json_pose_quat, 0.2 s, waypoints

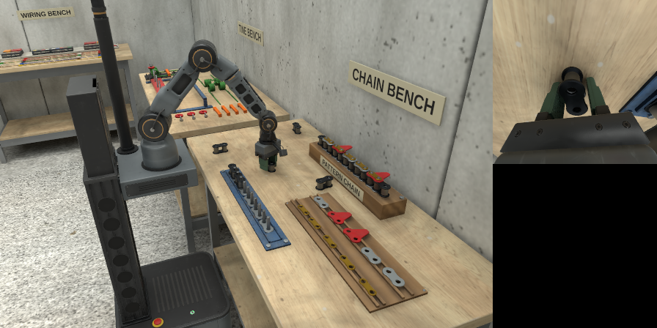R 465 -122 21, 0 0 -100, -91 -40 0, 39. Base. Camera -35 -1404 770, 27 84 -47, 95 -32 -4
{"arm": {"position": [0.465, -0.122, 0.021], "rotation": [0.000, -0.838, 0.546, 0.001], "gripper": 0.039}, "base": [0.000, 0.000, 0.000]}

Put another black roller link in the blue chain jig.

{"arm": {"position": [0.465, -0.122, 0.022], "rotation": [0.001, -0.842, 0.540, 0.001], "gripper": 0.022}, "base": [0.001, 0.000, 0.000]}
